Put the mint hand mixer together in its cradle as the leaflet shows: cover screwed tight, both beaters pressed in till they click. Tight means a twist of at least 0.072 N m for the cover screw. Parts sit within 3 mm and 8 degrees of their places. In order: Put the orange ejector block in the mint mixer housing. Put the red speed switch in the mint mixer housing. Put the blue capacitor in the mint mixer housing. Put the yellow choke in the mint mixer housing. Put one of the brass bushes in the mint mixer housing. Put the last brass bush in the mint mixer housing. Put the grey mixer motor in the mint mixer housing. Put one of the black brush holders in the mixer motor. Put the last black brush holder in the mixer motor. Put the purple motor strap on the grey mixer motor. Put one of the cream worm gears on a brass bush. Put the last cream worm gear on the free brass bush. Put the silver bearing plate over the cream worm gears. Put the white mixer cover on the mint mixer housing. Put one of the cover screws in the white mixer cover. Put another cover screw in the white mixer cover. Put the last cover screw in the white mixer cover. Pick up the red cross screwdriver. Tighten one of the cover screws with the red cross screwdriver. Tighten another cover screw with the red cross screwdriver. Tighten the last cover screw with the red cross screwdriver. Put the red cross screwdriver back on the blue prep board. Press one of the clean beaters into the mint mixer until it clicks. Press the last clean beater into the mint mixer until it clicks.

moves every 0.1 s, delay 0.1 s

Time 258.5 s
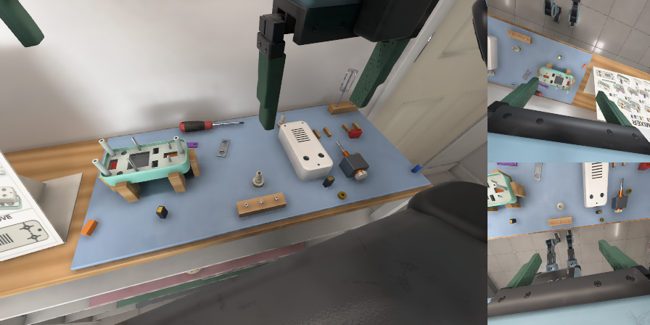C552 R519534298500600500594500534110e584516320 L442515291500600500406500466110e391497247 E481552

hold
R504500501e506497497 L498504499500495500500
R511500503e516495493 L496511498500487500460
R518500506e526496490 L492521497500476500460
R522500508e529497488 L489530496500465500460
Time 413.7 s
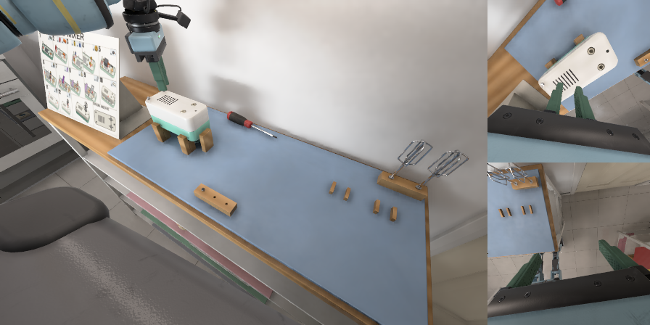C548 R610535266500600500591500459110e631516200 L448560370500600501520501402023e395520316 E525548

L529507442499482500500
L529512443499482500500
L529516444499482500500e497497497
L529520444499483500500e502496500
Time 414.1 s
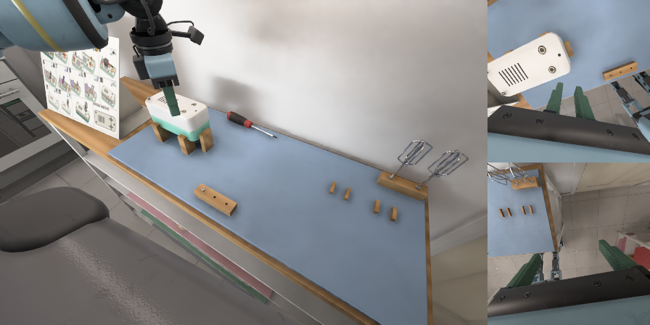C548 R610535266500600500591500459110e631516200 L461564346500600501545501411023e391520314 E525548

L528525445499483499500e507497503
L525530450499484499500
L522534456499487500500
L517536466499490500500
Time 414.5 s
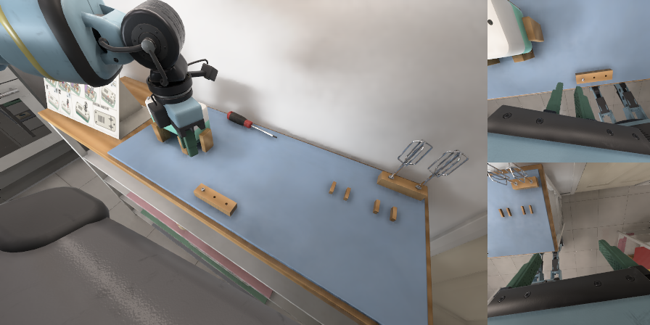C548 R610535266500600500591500459110e631516200 L472577325499600501564501423023e395519316 E525548

L511535479499493499500
L505530489
L502523495
L501513499e503502502
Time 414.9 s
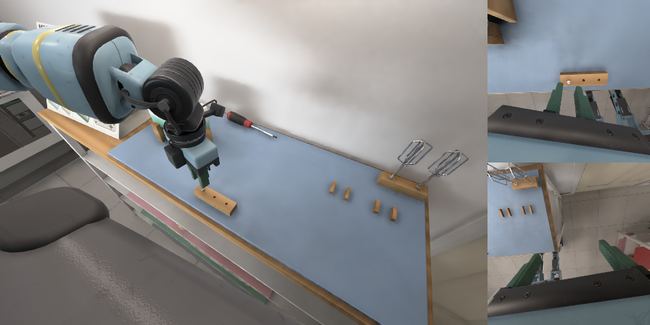C548 R610535266500600500591500459110e631516200 L475590319500600500569500428023e399523319 E525548

L500506500
hold
L500500500
hold
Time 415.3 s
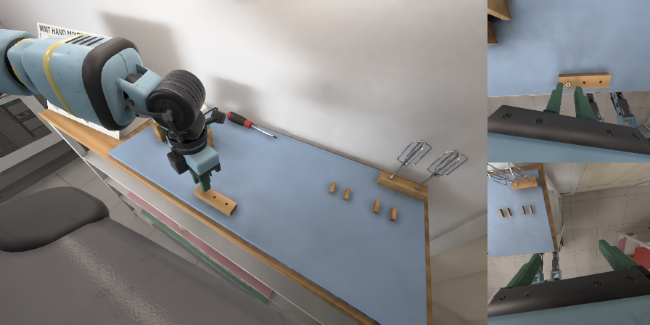C548 R610535266500600500591500459110e631516200 L475591319500600500569500428023e399523320 E525548

hold
L499506500
L499512500500499501500
L499514500
L499512500
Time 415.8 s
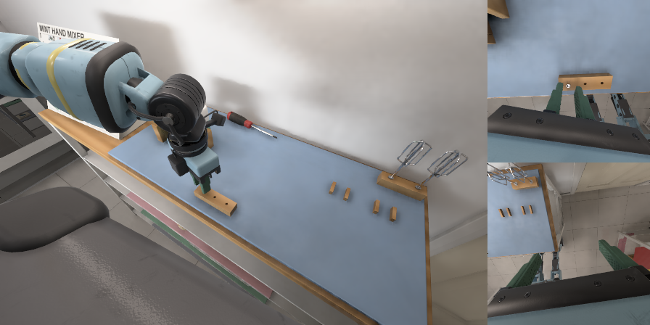C548 R610535266500600500591500459110e631516200 L475595319500600500569500428023e400525320 E525548

L499507500
hold
hold
L500500500500500499477
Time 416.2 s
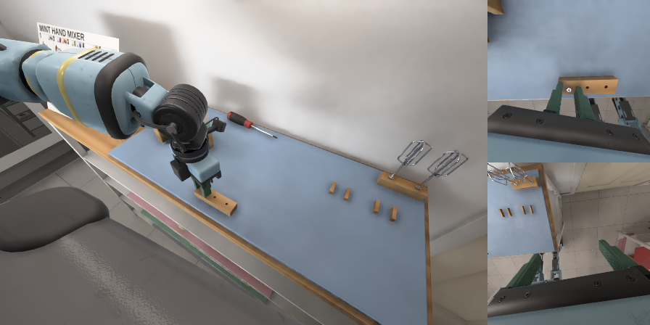C548 R610535266500600500591500459110e631516200 L475597319499600500570501428023e400526321 E525548

hold
L500500500500500500500
hold
hold
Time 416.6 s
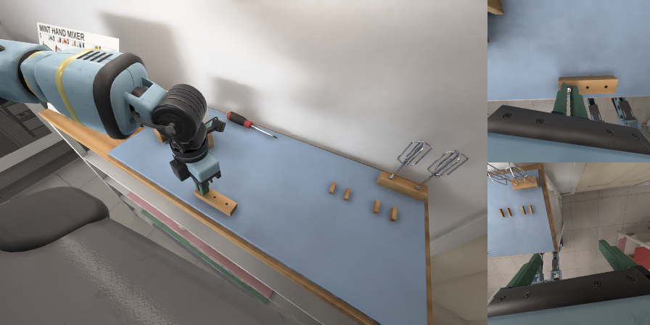C548 R610535266500600500591500459110e631516200 L475597319500600500570500428008e399526320 E525548

hold
L500494500
L500487500
L500479505500498500500
L499472512500495500500
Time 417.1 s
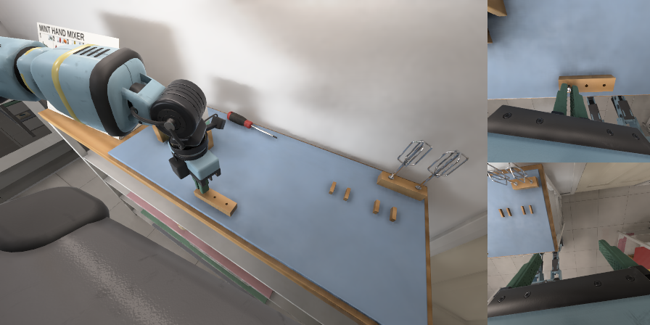C548 R610535266500600500591500459110e631516200 L475593319500600500570500428008e398524320 E525548

L497463524500488500500e495486493
L495458536500482500500e495483492
L493457545500478500500
L493460549500476501500
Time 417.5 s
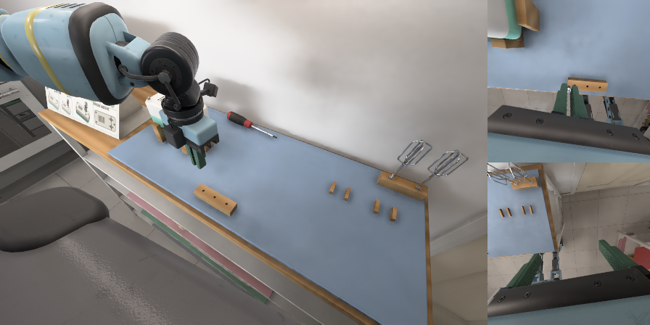C548 R610535266500600500591500459110e631516200 L473577331501600500583499444008e397518317 E525548

L493464552500475501500
L492470551501475501500
L493478546501477500500
L494487540501481500500
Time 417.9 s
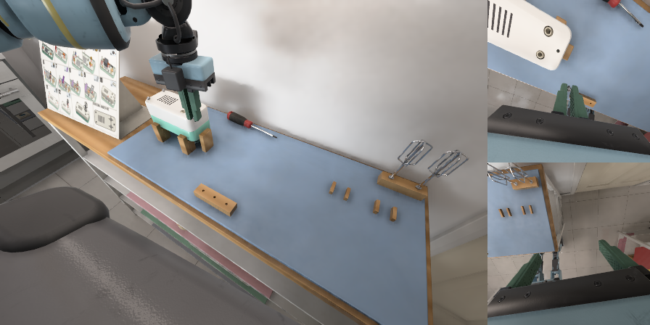C548 R610535266500600500591500459110e631516200 L469562352501600499598499478008e401514318 E525548

L495500530501486501500e511497504
L497510519501490501500e507499503
L499514510
L500514503
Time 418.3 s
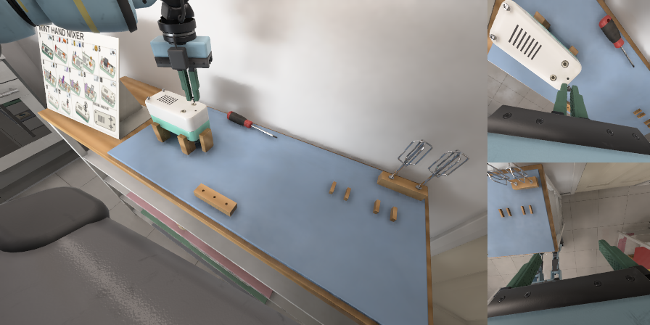C548 R610535266500600500591500459110e631516200 L467562363500600500600500498008e405514319 E525548

L500510500
hold
hold
hold
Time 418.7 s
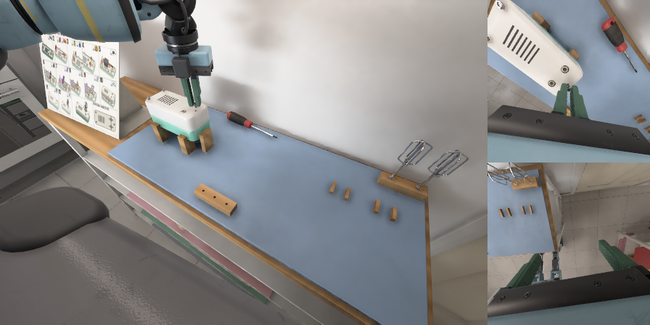C548 R610535266500600500591500459110e631516200 L468565364500600500600500498008e404515320 E525548

L499501500
L498503500
L498504500
L499504500
L500505500
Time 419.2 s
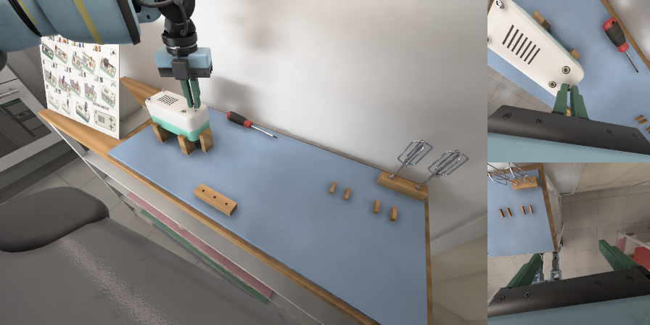C548 R610535266500600500591500459110e631516200 L467567364500600500600500497008e404516320 E525548

L500505500
L500505500
L500504500
L500503500
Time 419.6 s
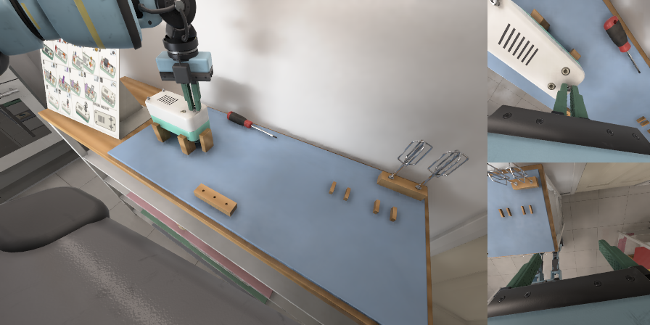C548 R610535266500600500591500459110e631516200 L467569364500600500600500497008e403517320 E525548

hold
hold
L500500500500500499514
L500500500500500499510
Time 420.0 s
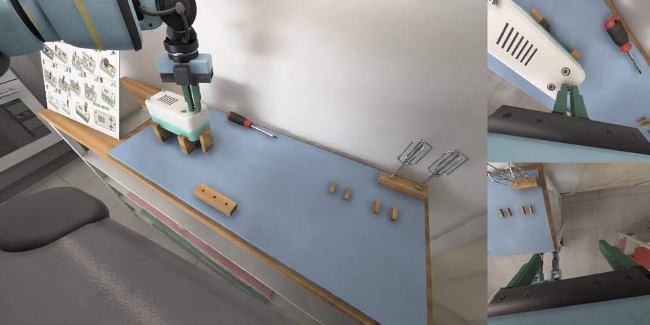C548 R610535266500600500591500459110e631516200 L467569364501600500600499497012e403517320 E525548

hold
hold
L500499500
L500495500
L501489499
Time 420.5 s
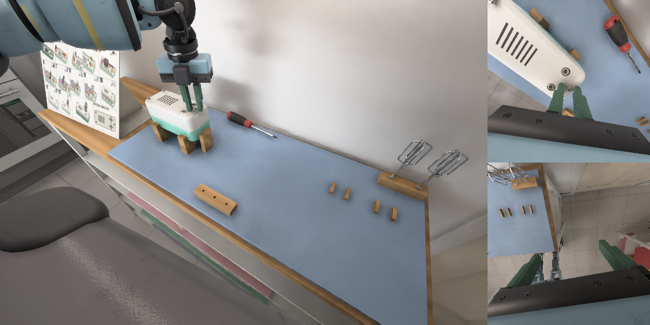C548 R610535266500600500591500459110e631516200 L467569364501600500600499497018e403517320 E525548

L505482493500502501500
L510478485500504501500
L520479472500507500500
L528482460500511500500e508485497
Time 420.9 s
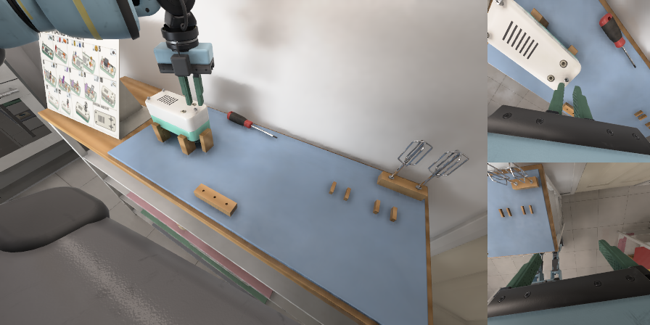C548 R610535266500600500591500459110e631516200 L470561359500600500600500493018e405513319 E525548

L533487451500514500500e512484498
L535491448499514500500e516486500
L536495448499514500500e520488502
L534498451499513500500e523488502
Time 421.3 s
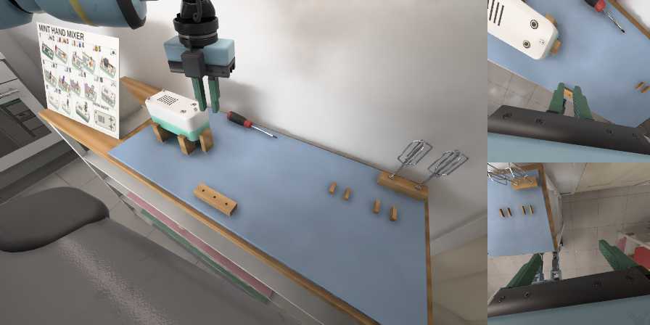C548 R610535266500600500591500459110e631516200 L485556338500600500596500473018e411507319 E525548

L529500458499511500500
L523501466499509500500
L516502476500507500500
L511501484500505499500
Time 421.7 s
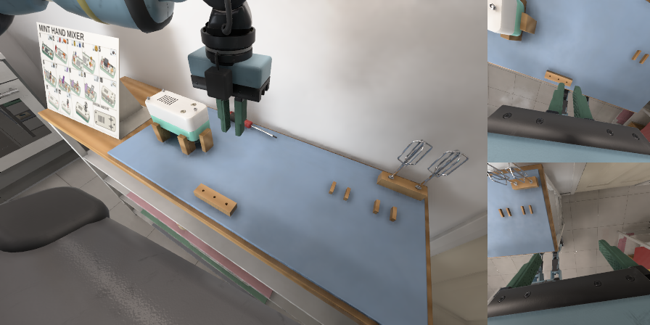C548 R610535266500600500591500459110e631516200 L496556321499600500591501459018e420503319 E525548

L506500492
hold
hold
hold
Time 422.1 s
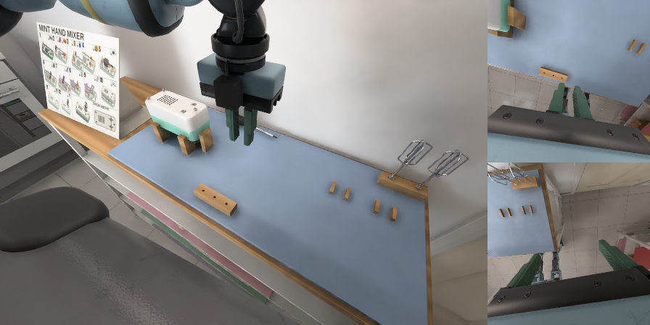C548 R610535266500600500591500459110e631516200 L499556318500600500590500456018e421503320 E525548

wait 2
B500502500
B501506501
B502510502
L498501501 B503514503
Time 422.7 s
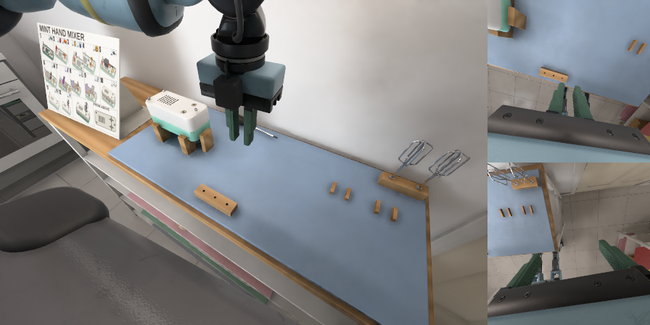C548 R610535266500600500591501459110e630516201 L498556318500600500590500456018e420503320 E525548

B504518504
B504522505
B504525505
B505528505
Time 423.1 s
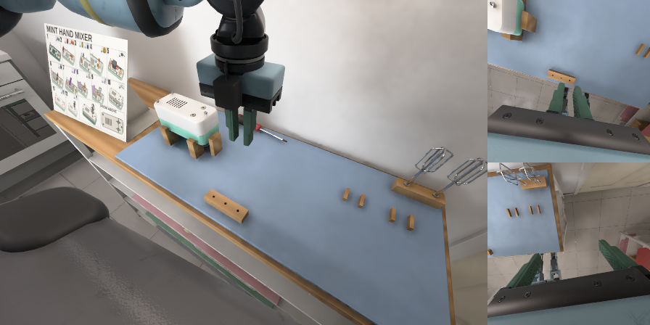C548 R610535266500600500591501459110e629516201 L498556318500600500590500456018e419503320 E525548

B506531506
B506533507
B506535507
B507536508
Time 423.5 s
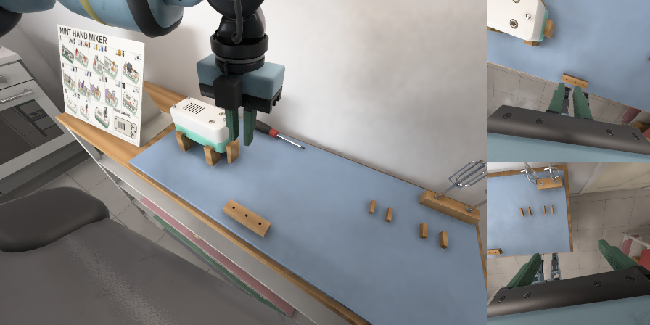C548 R610535266500600500591500459110e629516201 L498556318500600500590500456018e419503320 E525548

B507538508
B507538508
B507538507
B507538508
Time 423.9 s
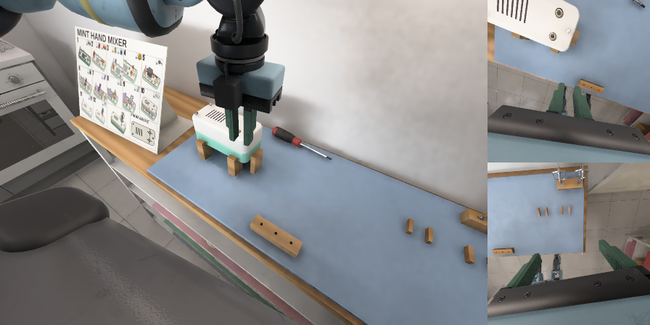C548 R610535266500600500591500459110e629516202 L498556318500600500590500456018e419503320 E525548

B507537508
B507536507
B506534507
B506532506
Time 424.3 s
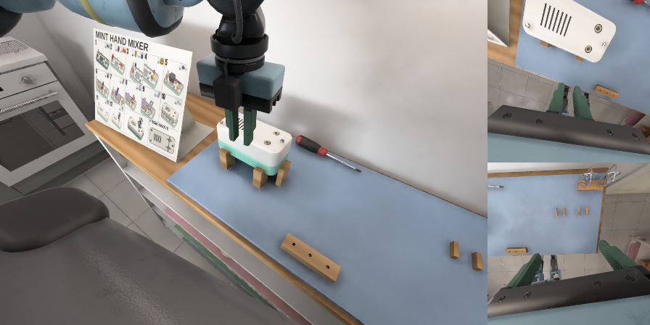C548 R610535266500600500591500459110e629516201 L498556318500600500590500456018e419503320 E525548

B505529506
B505526505
B504523505
B504520504
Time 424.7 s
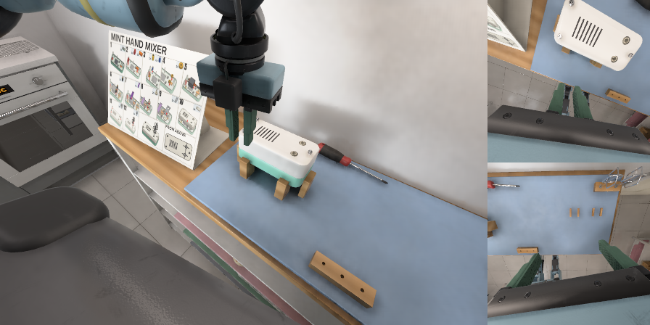C548 R610535266500600500591500459110e630516201 L498556318501600500590500456018e420503320 E525548

B503516503
B502512503
B501508502
hold
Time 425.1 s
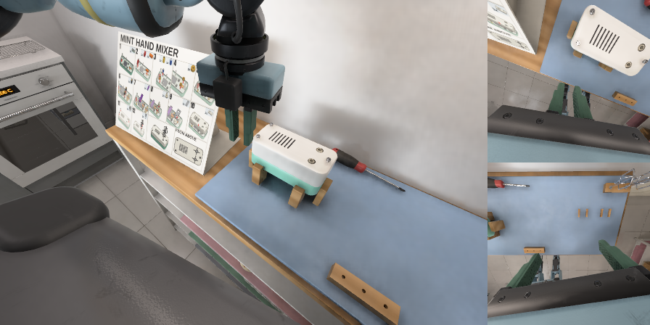C548 R610535266500600500591500459110e631516200 L498556318501600500590500456018e421503320 E525548

hold
hold
hold
hold
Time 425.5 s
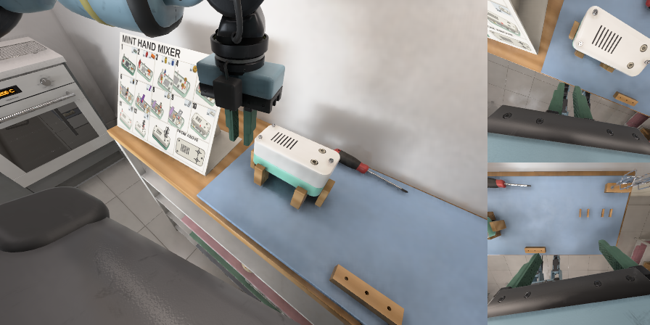C548 R610535266500600500591500459110e631516200 L498556318500600500590500456018e421503320 E525548

hold
E488500
E462500
E429500
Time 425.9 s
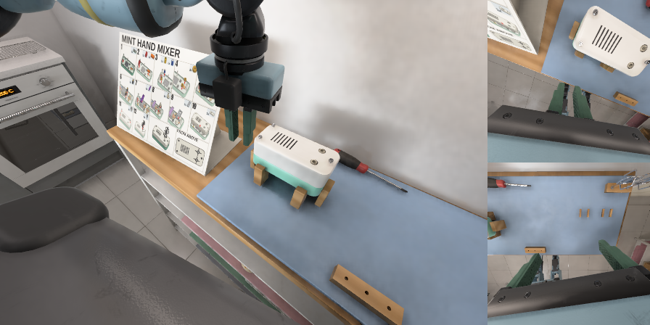C548 R610535268500600500592500461110e632516203 L496556318500600500591500458018e419503318 E524548

E400500
E384500
E387500
E409500
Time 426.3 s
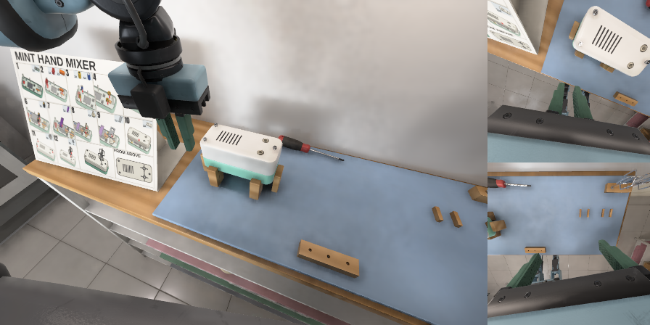C548 R586535310500600500600500501110e633516259 L462556310500600500600500498018e392503278 E500548

E444500
hold
hold
hold
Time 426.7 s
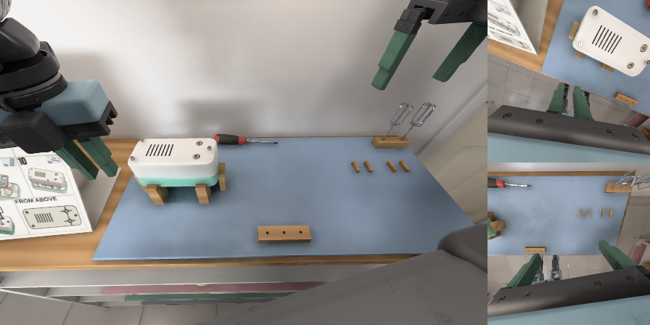C548 R564535329500600500597500526110e622516291 L445556298500600500597500523018e384503249 E485548

hold
hold
hold
R492504504501506500500
R482510510501514500460
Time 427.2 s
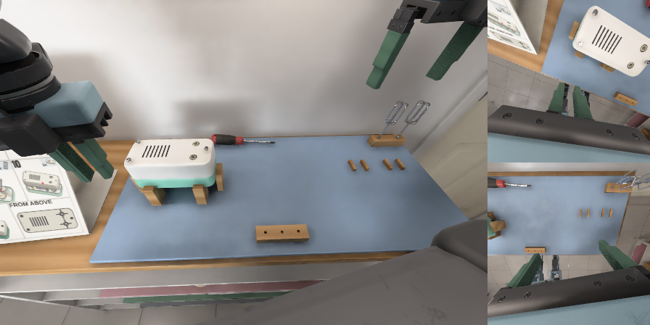C548 R563535330499600501597500523110e621516292 L444556298500600501597500524018e384503249 E485548

R469517517502523500460
R458522522503530500460
R451527526504536501460e468491522
R448529528505539502468
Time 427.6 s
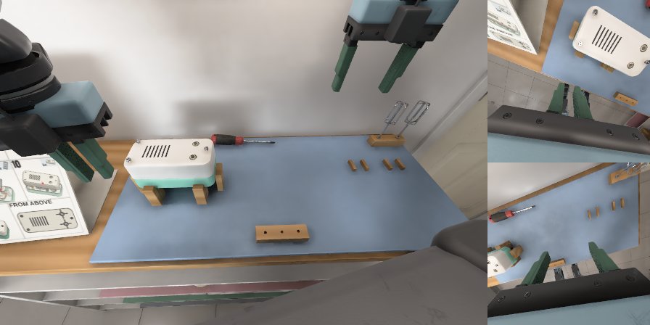C548 R546545339500600504598501481060e610513301 L444556298500600500597500524018e384503249 E485548

R448530528505539503500
R447532528504539503500
R447533528505539504500
R448534528505538504500e453504519
